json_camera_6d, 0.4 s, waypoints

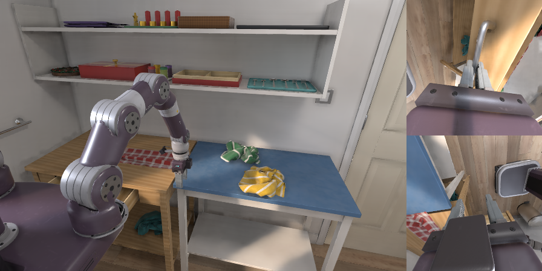R -95 201 993, -1 90 43, -23 41 -88, 52. L -695 441 988, 20 19 96, 15 -98 16, 12. Base. Camera 1537, 1 -91 -42
{"right": {"position": [-0.095, 0.201, 0.993], "rotation": [0.973, 0.106, -0.206, -0.231, 0.414, -0.880], "gripper": 0.052}, "left": {"position": [-0.695, 0.441, 0.988], "rotation": [-0.969, -0.106, 0.224, 0.145, -0.976, 0.165], "gripper": 0.012}, "base": [0.000, 0.000, 0.000]}

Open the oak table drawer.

{"right": {"position": [-0.095, 0.201, 0.992], "rotation": [0.973, 0.110, -0.205, -0.233, 0.416, -0.879], "gripper": 0.052}, "left": {"position": [-0.700, 0.451, 0.966], "rotation": [-0.972, -0.101, 0.214, 0.139, -0.976, 0.169], "gripper": 0.000}, "base": [-0.001, 0.000, 0.000]}
